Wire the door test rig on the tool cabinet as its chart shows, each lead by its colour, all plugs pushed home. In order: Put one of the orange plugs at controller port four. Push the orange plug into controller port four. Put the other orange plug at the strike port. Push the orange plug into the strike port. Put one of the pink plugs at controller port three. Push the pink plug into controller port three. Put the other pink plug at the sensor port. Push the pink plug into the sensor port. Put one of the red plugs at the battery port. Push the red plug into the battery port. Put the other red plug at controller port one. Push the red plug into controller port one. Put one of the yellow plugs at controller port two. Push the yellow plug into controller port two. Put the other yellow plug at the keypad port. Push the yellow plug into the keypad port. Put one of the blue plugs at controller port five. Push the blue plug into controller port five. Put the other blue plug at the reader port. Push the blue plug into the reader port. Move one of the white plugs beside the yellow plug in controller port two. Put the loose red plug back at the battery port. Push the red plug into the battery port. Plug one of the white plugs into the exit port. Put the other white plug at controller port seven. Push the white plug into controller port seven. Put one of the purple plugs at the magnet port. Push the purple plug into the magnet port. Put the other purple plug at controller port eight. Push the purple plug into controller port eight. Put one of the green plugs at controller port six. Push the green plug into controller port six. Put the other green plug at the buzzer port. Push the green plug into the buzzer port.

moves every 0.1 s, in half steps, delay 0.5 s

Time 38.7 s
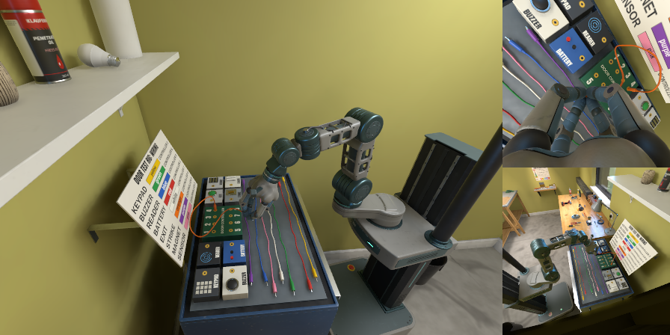C533 R497645400456589492473495596005t500488658i513500658m500512658r488500659e593576431

R423536565507488554500i461500469m500462469r540500468
R439546548503492547500t500528481i460500468m500461468r541500467
R464548533501496535500i459500467m500460467r541500466
R493544519500498521500t500529480i458500466m500459466r542500465
R508538506501500510500t500529479i458500464m500458464r543500463
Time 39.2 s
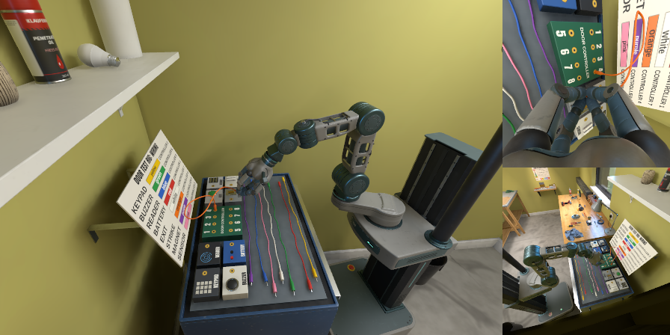C533 R488644429436577495445459572004t500488658i513500658m500512658r489500659e599576442

R512526499t500528480i460500467m500460467r541500466
R508516498t500523485i466500475m500467475r534500474
R504508499t500522486i467500476m500468476r533500475
R502502499498500501500
R499500498
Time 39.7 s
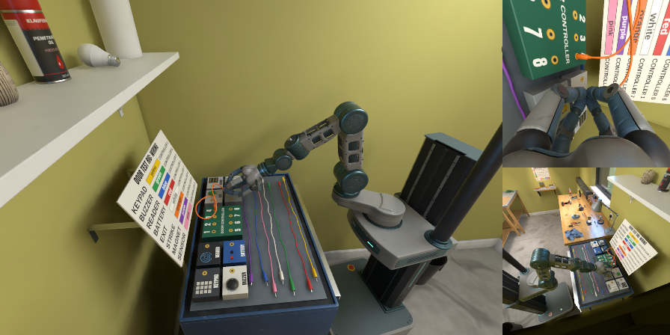C533 R475654441414550492458439567004t500488658i513500658m500511658r489500659e588578448

hold
hold
hold
hold
hold
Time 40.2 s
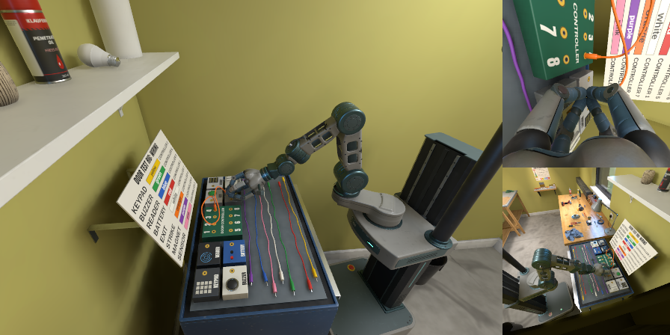C533 R476658441413548492460438567004t500488658i513500658m500512658r489500659e587578448

hold
hold
R502506499500498500500
R504510501
R504512501
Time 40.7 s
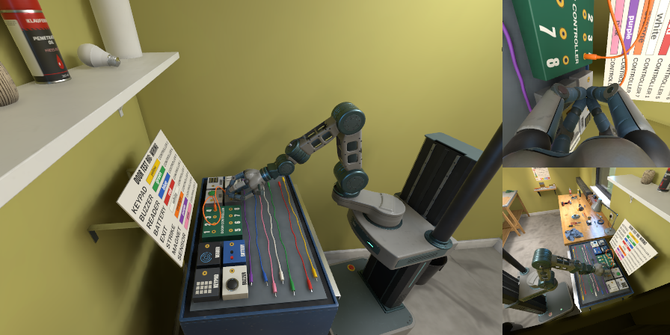C533 R476658441413548492460438567004t500488658i513500658m500512658r489500659e587578448

R506512500
R506510498
R504506501
hold
R500502500
hold
R500500500
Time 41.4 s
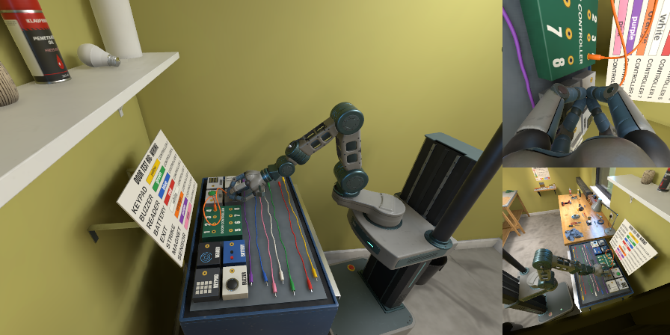C533 R477660441413548491459438567004t500488658i513500658m500512658r489500659e586578449

hold
Rt500490499i479500487m500479487r493500500
Rt500490498
Rt500490498
Rt500494500r495500501
Rt500501502i478500487r500500501
Rt500503502
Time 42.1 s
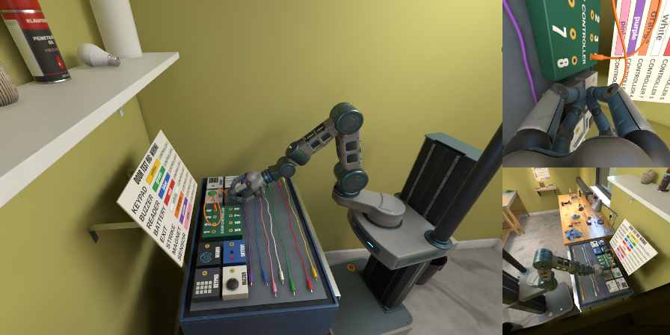C533 R478661441413548491459438567004t500488658i513500658m500512658r489500659e585579449

hold
hold
hold
hold
R502500499499500498500
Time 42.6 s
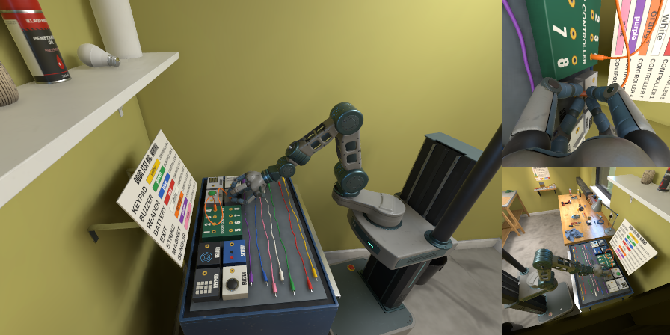C533 R478661441413548491459438567015t500478656i513500658m500511658r482500659e585579449

R506498498
R508496500501500496500
R513496501
R513496501501500496500
R513498501501500496500
R511500501501500496500
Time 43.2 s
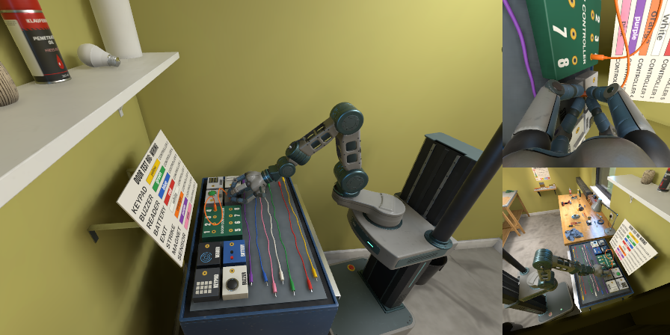C533 R478661441413549491459439567011t500481657i513500658m500511658r483500659e586578449

R509500502499500496500
R506500500
hold
hold
hold
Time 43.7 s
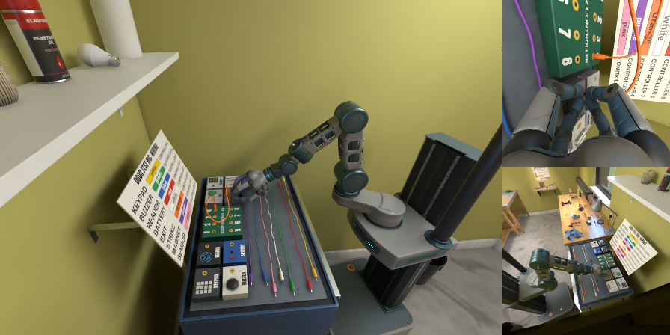C533 R481660441415552492457439567011t500481657i513500658m500511658r483500659e589578449

Rt500509500r507500498
hold
Rt500508500
hold
hold
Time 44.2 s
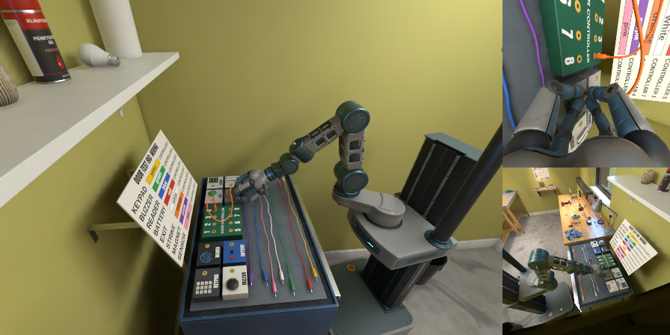C533 R482660441416553492456440567011t500481657i513500658m500511658r483500659e591577449

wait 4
R500502500
R500504500
R500506500
hold
R500508500
hold
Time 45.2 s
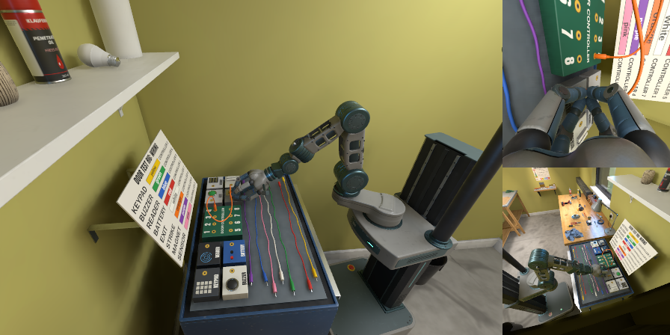C533 R482660441416553492456440567004t500489658i513500659m500511658r488500659e591577449

R500510500
R500510500
R500512500
hold
R500510500
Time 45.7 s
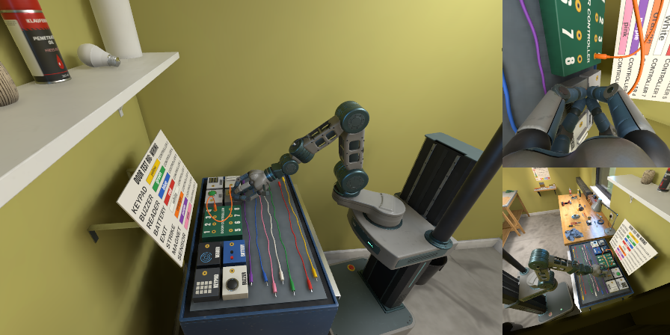C533 R482661441415552492456440567003t500489658i513500659m500511658r488500659e590577449

hold
hold
R500506500t500501499i488500494m500489494r501500499
R500504500t500501500i501500500m500499500r499500500
Rt500498500i502500500m500502500r498500500
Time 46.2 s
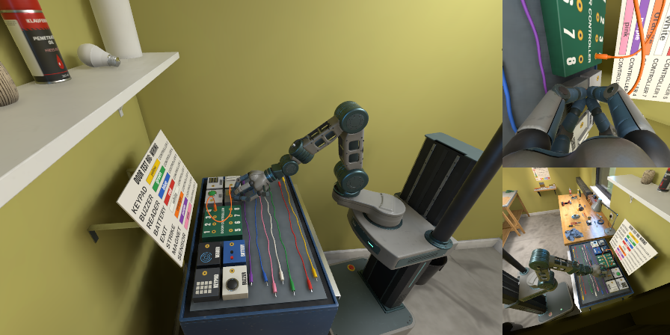C533 R482661441415552491457440567003t500489658i513500659m500511658r488500659e589577449

R500500500t500495500i505500500m500505500r496500500
R500492500t500490500i510500500m500510500r491500500
R500486500501500498500t500488499i511500499m500512499r489500499
R498488501502500491500i507500499m500509500
R496490499501500481500r496500499
R489492499502500470500t500499500
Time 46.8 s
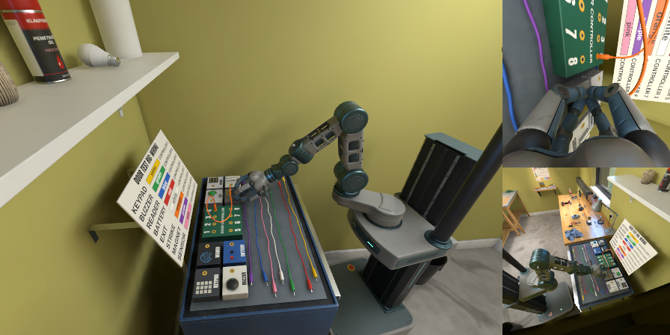C533 R482662441416553491456440567005t500488658i514500659m500512658r486500659e589578449

R485492498503500460500m500501500
R481496499505500451500
R479500500504500449500
R481504499504500455500
R485508500503500466500
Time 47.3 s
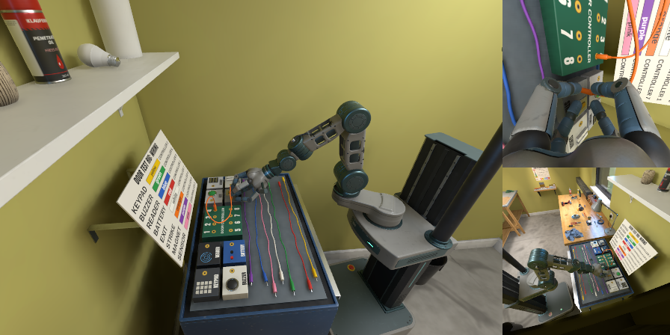C533 R482659441421561492450444566030t500475657i524500658m500524658r475500658e591577448

R493506498503500481500
hold
hold
hold
hold
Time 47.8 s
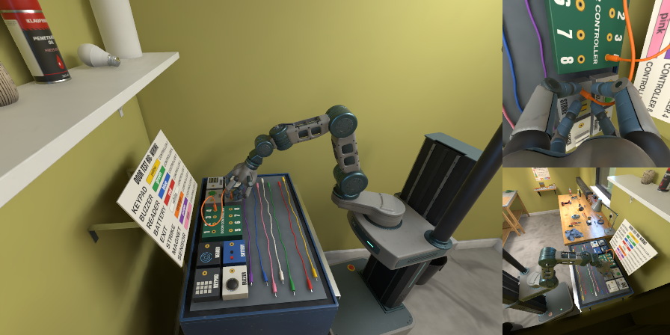C533 R478660441452587495431466564030t500475658i525500658m500525658r476500658e579580445

hold
hold
hold
hold
hold
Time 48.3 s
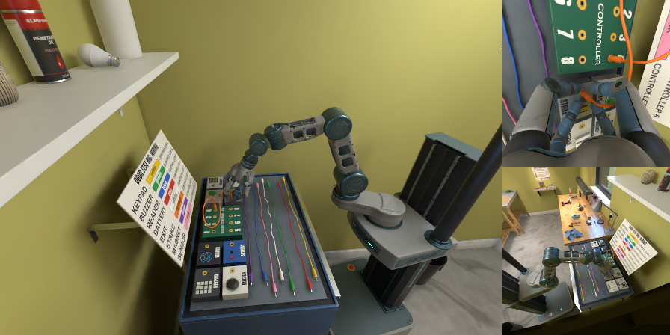C533 R477660441456590496430469564030t500475658i525500658m500525658r476500658e575582444

hold
hold
hold
Rt500505500i495500500m500495500r505500500
hold
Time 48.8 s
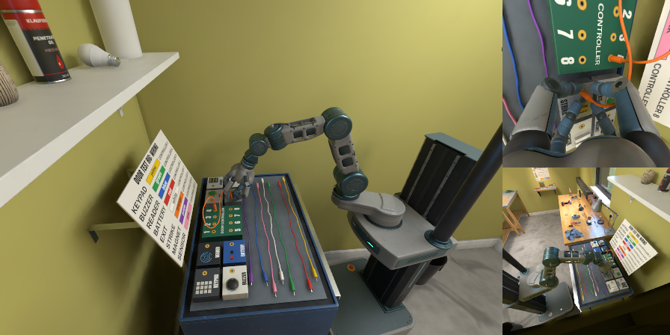C533 R477660441456590496430469564030t500475658i525500658m500525658r476500658e575582444

Rt500505500i494500500m500495500r505500500
Rt500505500i494500500m500494500r505500500
Rt500505500i494500500m500495500r505500500
Rt500505500i494500500m500494500r505500500
Rt500505500i499500500m500494500r505500500
Rt500505500i500500499m500494500r505500500
Rm500500499r505500500
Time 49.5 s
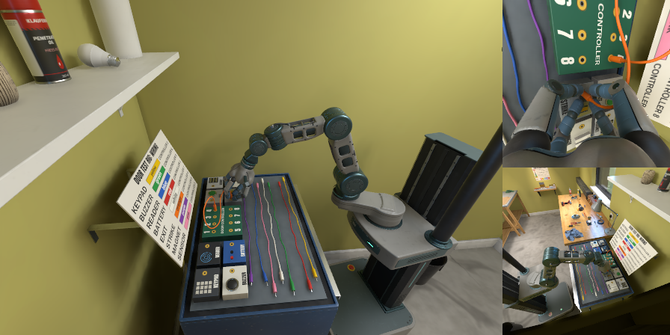C533 R477660441456590496430469564020t500481658i520500658m500520658r480500658e575582444

Rt500505498i492500497m500492496r506500497
Rt500516490i474500486m500474484r523500485
Rt500526482i461500473m500460471r536500472
Rt500529478i457500465m500456463r541500465
Rt500528479m500457464r540500466
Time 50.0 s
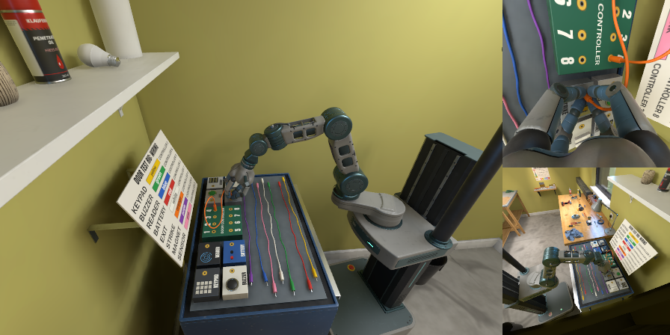C533 R477660441456590496430469564008t500487658i517500658m500514659r487500658e575582444

Rt500528480i459500466
hold
hold
hold
R496500501
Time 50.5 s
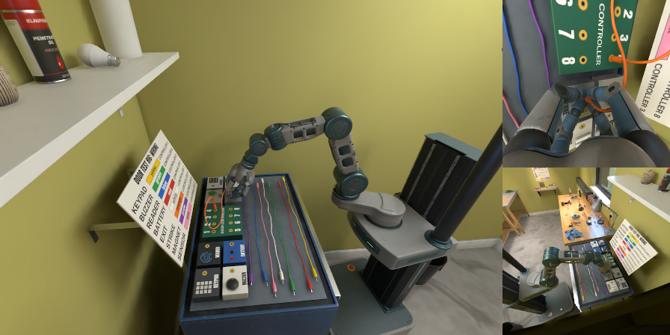C533 R478661441457590496430469564004t500490656i513500657m500513658r489500657e575582444

R496506501
R496510501
R496514501
R496520499
R494522500
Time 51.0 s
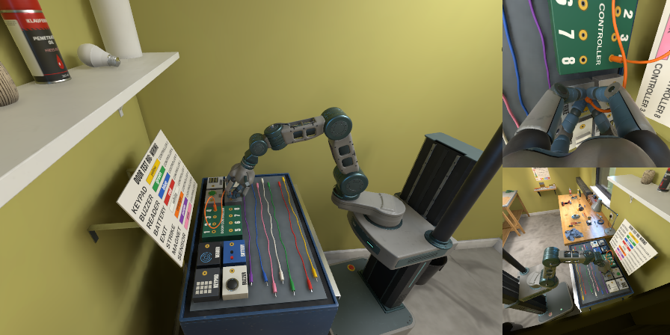C533 R478661441457590496430469564004t500490656i513500657m500512658r489500657e575582444

R494526500499500498500
R494528500
R494526500
R494532500
R492534500
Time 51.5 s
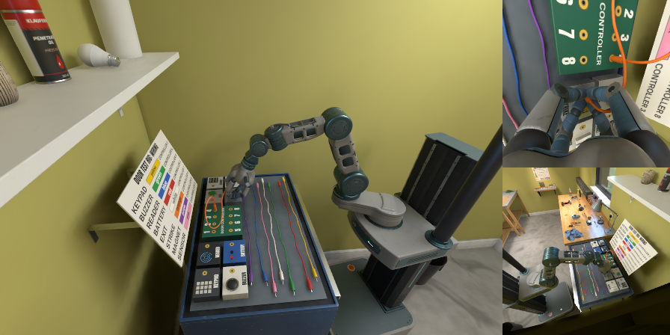C533 R477661441456590496430468564004t500490656i513500657m500513658r490500656e575582444

R494504500
hold
hold
hold
hold
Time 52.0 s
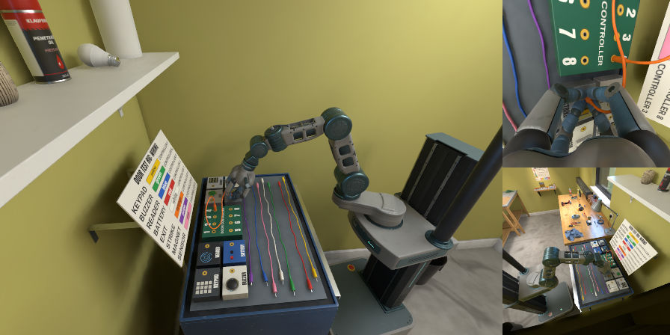C533 R477663441456589496430468564004t500490656i513500657m500513658r490500656e574582444

hold
R498502501500500500500
hold
hold
hold
R500500500500500500500
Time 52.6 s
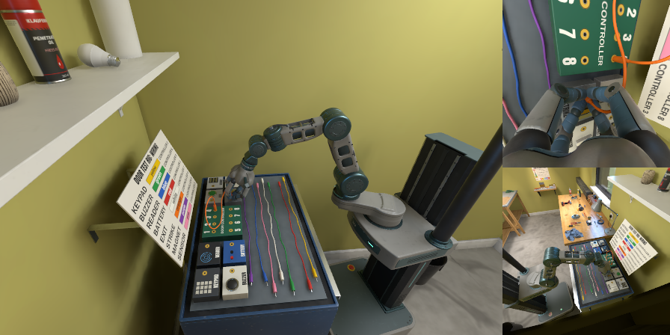C533 R477662441457590496429470564004t500490656i513500657m500513658r490500656e574582444

hold
hold
hold
Rt500527481
Rt500521485i466500474m500464472r532500475
Rt500507495i484500490m500484489r513500491
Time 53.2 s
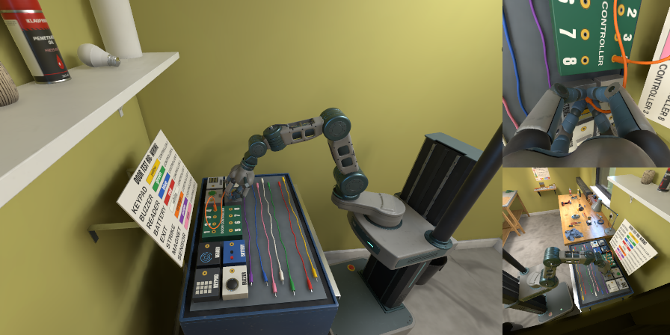C533 R477662441458591496429470564004t500490656i513500657m500513658r490500656e574582444

Rt500493500i503500499m500503498r495500500
Rt500491502i507500501m500507500r491500502
Rt500490502i507500501m500507500r490500502
Rt500494502i506500501m500507501
Rm500502500r497500500
Rr498500500
Ri500500499
Ri499500500m500499500
Rt500499501r499500501
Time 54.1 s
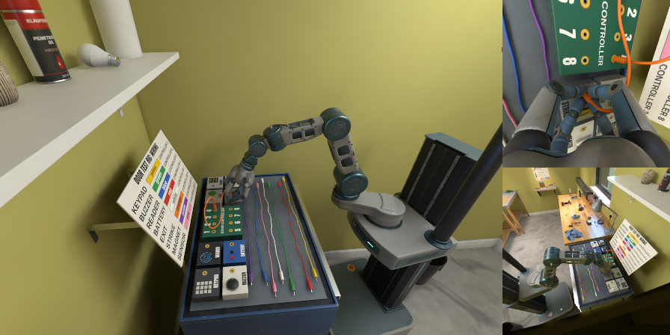C533 R477662441458590496429470564017t500482657i518500657m500518657r483500657e574582444

R500500500501500502500i499500500
R506486500
R515468500
R528450490497508497500r501500500
R541442476492520492500t500501499
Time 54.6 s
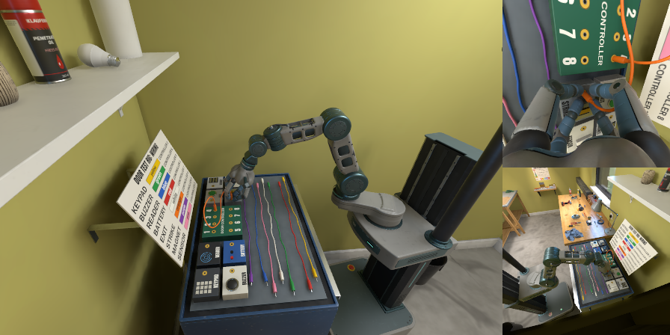C533 R477662441457590496429470564021t500480657i521500657m500520657r480500657e574582444

R551444452488536487500
R559452427483550482500
R560468404481558483500
R555484393479558483500
R551498384480556487500
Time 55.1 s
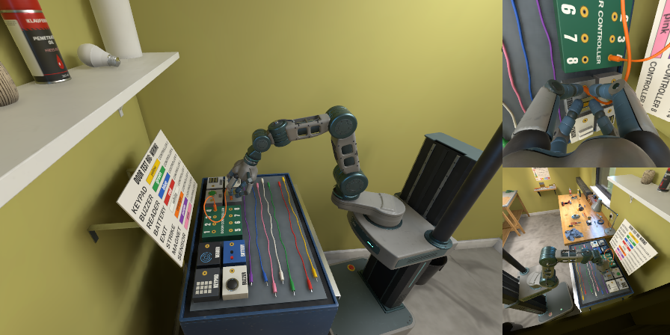C533 R482655440458591496432471567021t500480658i520500657m500520657r480500658e579580444

R546506381480552489500
R543510378481550491500
R541512380481550491500
R541512380481550491500
R543512380481550491500
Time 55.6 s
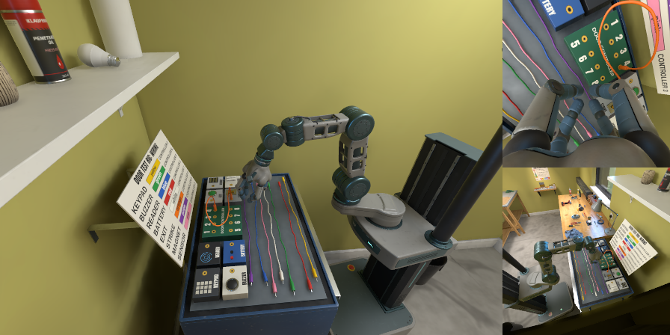C533 R497646418469595497467492594020t500481657i520500657m500520657r480500658e587577435

R543512380482550488500e494504456
R542512382486550487500e488506449
R538520383491548482500
R538528383497544476500
R531536402505534474500
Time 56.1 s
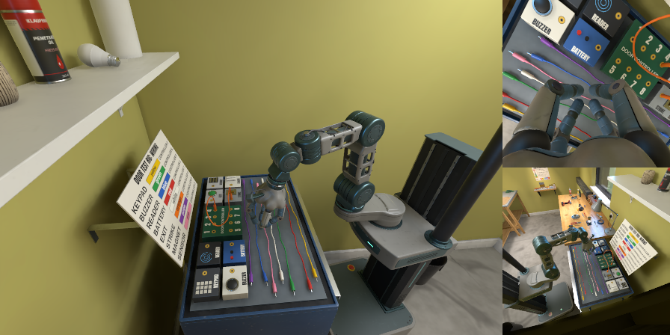C533 R509649386475597493514510599020t500481657i520500657m500520657r480500658e590577422

R521540426509524474500
R512534455507514481500
R505522480502508491500
R501510498
hold
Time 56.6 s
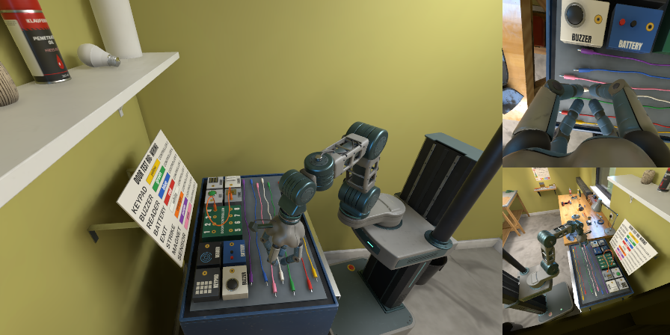C533 R521654356489599495555510583020t500481657i520500657m500520657r480500658e585579406

R500500500
hold
hold
hold
R491510498
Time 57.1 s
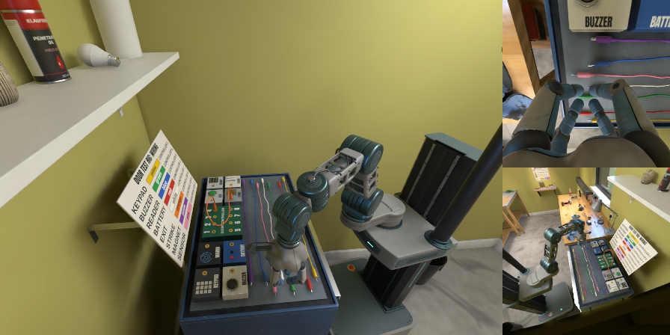C533 R524661348499600500564500577020t500481657i520500657m500520657r480500658e578584394

R480520495502500499500
R471528494
R469534492
R478532494
R489526497
R498518499
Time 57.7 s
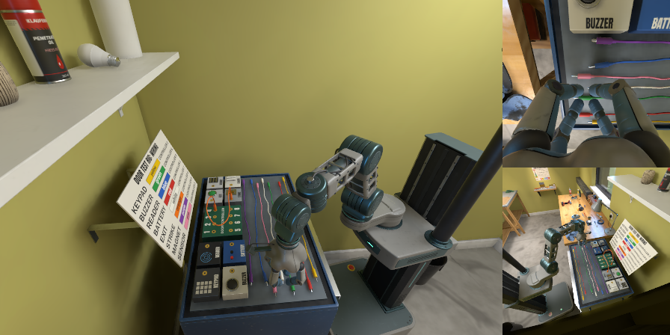C533 R523662347499600500564501577020t500481657i520500657m500520657r480500658e578584394

R500512500
hold
hold
hold
R500500500t500504500i495500500m500495500r506500500
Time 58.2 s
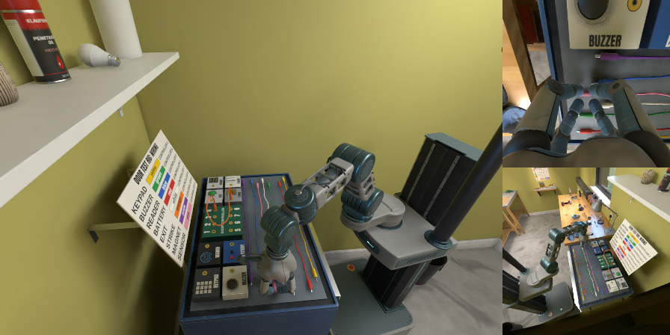C533 R517670346500600501564500577020t500481657i520500657m500520657r480500658e572589390

hold
R500502500t500504500m500495500r506500500
Rt500505500i495500500m500495500
Rt500505500i499500500m500495500r501500499
Rt500505500m500494500r500500499
Rt500506499i501500499m500493499
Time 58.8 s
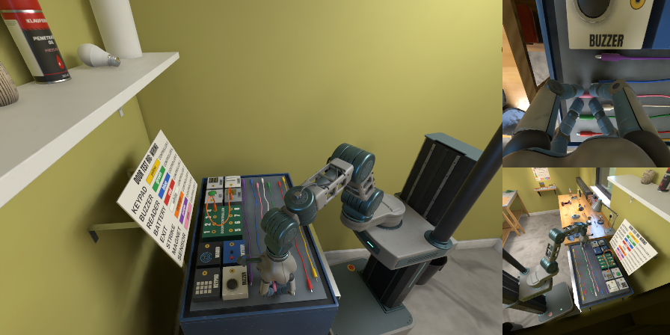C533 R517671346500600500564500577019t500481657i519500657m500519657r481500658e572589389

Rt500507499m500492499
Rt500508499m500496498
Rt500507496i491500497m500488494r509500496
Rm500488493
hold
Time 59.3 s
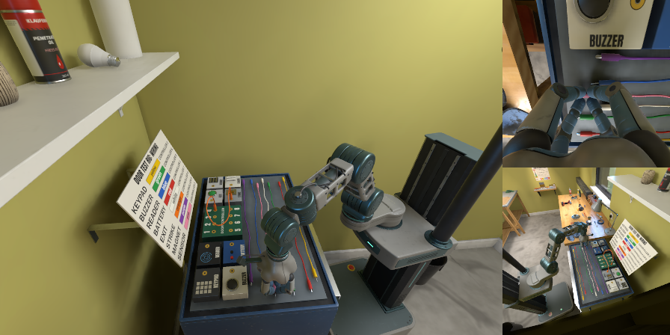C533 R517670345499600500564500577009t500486659i515500658m500514659r485500658e572589389

Ri493500496
Rt500506496i491500495m500488493r509500495
hold
Rt500508496i489500494m500486492r511500494
R501504502t500509496i488500494m500484492r513500494
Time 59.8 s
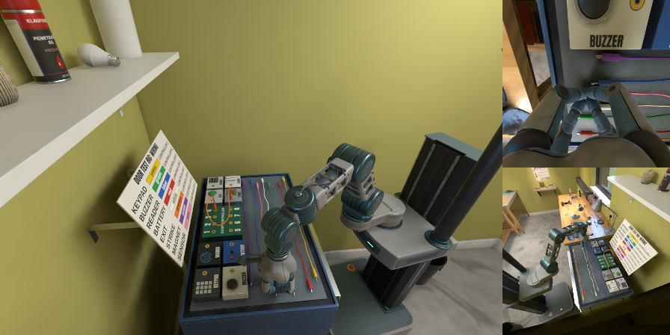C533 R517670345499600500564500577003t500490658i514500657m500512659r486500657e572589389

Rt500509495i487500493m500483491r514500493
R501502502t500510494i485500492m500482490r515500492
R501498502t500511494i484500491m500481489r516500491
Rt500512493i483500490m500480488r517500490
Ri482500490m500479487r518500490
Rt500513492i481500488m500477486r519500488
Rt500514492i480500488m500476485r521500488
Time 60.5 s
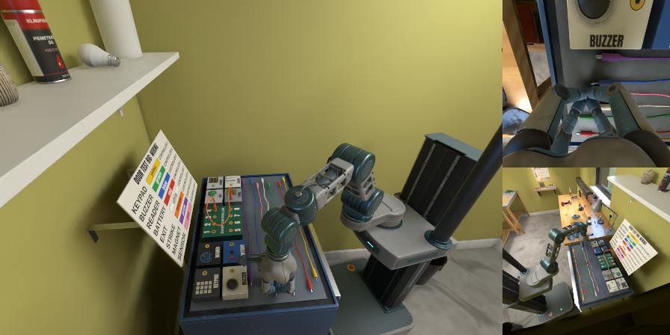C533 R517670345499600500564500577003t500490657i514500657m500512658r486500657e572589390

Rt500515491i479500487m500475484r522500487
Rt500515491i478500486m500474483r523500486
R500498500t500516490i477500485m500473482r524500485
R500492500i476500484m500472481r525500484
R501482502499498502500t500517489i474500483m500471480r526500483
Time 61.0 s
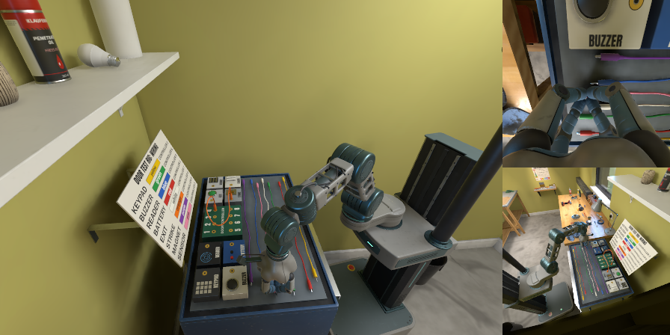C533 R517670346500600500564500577003t500490657i514500657m500512658r487500657e572589390

R497462511494492510500
R492444523490482517500t500519488i472500481m500469478r528500481
R482430549491462527500
R470426571496442537500t500520487i471500480m500467476r530500479
R459436590504432538500t500520487i470500479m500466476r531500479
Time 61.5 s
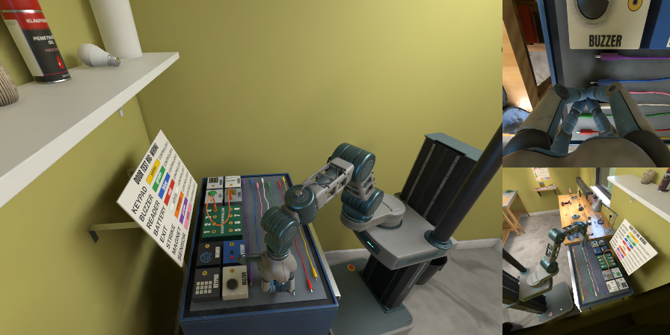C533 R517669346499600500564500577003t500490657i513500657m500512658r487500657e572589390

R454450602513428538500t500521486i469500478m500465474r532500478
R449466606522428535500i468500477m500464473r533500477
R446474611530430533500t500522485i467500476m500463472r533500476
R444480611535434530500i466500475m500462471r534500475e512494559
R446484611540436530500t500523484i465500474m500461470r535500474
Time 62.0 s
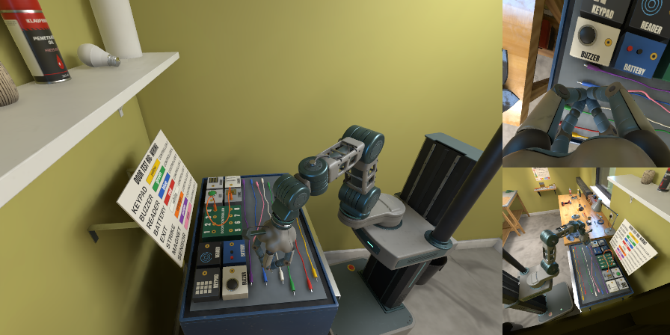C533 R511653357478597490533517593002t500491657i513500657m500512658r487500657e582581403

R443486609540440530500t500524483i464500472m500461468r536500472
R437488601538446533500m500460467r537500471
R424500584531458537500t500525482i463500471m500459466r538500470
R409512567525472543500t500526482i462500470m500458465r538500469
R397524548515486548500t500523483i462500469m500458464r536500470
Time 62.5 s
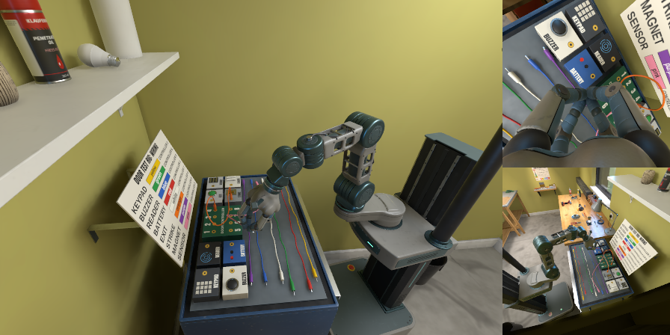C533 R496645385456589491468494594002t500491657i513500657m500512658r487500657e589577421

R398532535508492550500t500524482i462500468m500457463r537500469
R418538525502496543500
R448542521501498533500
R480542510502498520500
R503538503
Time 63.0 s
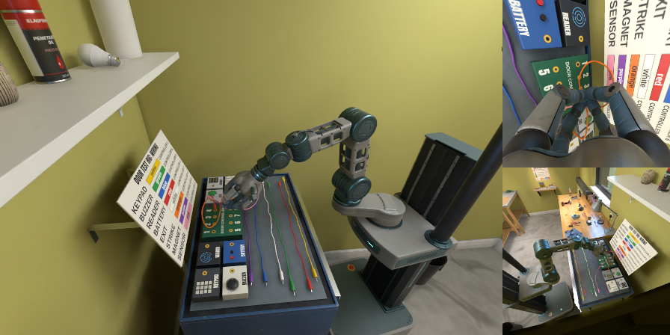C533 R475644408431572493445454570000t500494655i512500656m500511658r490500655e588577431

R510528499499500502500
R506514500
hold
hold
R510486499
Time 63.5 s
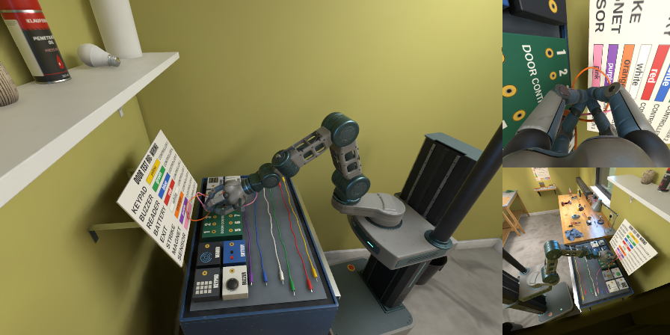C533 R459654413413549492459438566000t500494655i512500656m500511658r490500655e575581431

R525472499499500496500
R548458493493504483500
R568454483489508468500
R583460470484512450500
R593470461481516439500
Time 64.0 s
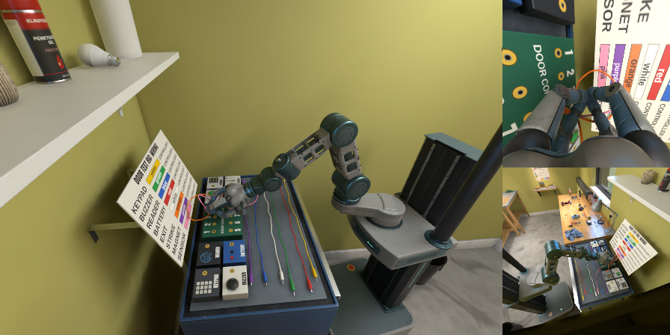C533 R461656414413549492459438567000t500494655i512500656m500512658r490500655e574582431

R589480448476524438500
R579488432472534445500t500521484i464500471m500459466r534500472
R561502412469546457500t500516489i471500479m500466475r526500480
R547512400466554466500t500510493i479500486m500473482r518500487
R540516391467560472500t500504497i488500492m500482489r510500493
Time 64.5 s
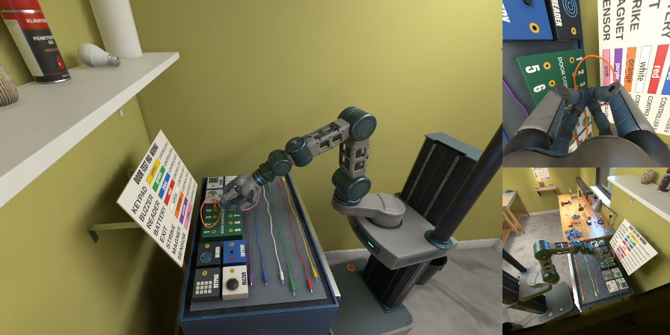C533 R477647410428569492450457575000t500494655i512500656m500512658r490500655e588577432

R540516391468562476500t500498500i497500498m500491495r501500499
R540518389471562477500t500497501i499500499m500494496r498500500
R538518392474564474500t500503499i492500496m500487493r506500497
R540526397481562470500t500515491i475500484m500472481r524500484
R541536403489558468500t500524483i461500470m500460467r537500471
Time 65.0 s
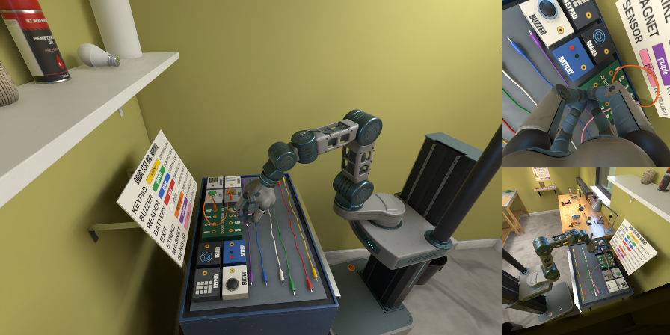C533 R496647389458590490473499596000t500493655i513500656m500512658r489500655e589577425

R544548413500554463500t500524482i459500467m500461466r537500469
R543556425508548460500t500523483r536500470
R534554443510534468500
R521546465507522479500
R510536485504512491500t500523484r536500471
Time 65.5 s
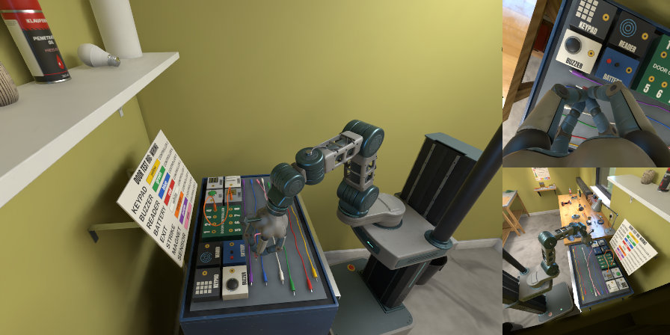C533 R507653361475596489532519593000t500493654i515500657m500508656r488500655e584579409

R503528497i458500467r537500471
R502520499
R500512500t500518487i464500474m500468474r531500477
R500506500t500513492i471500481m500475482r523500484
Rt500521485i460500469m500465469r534500472
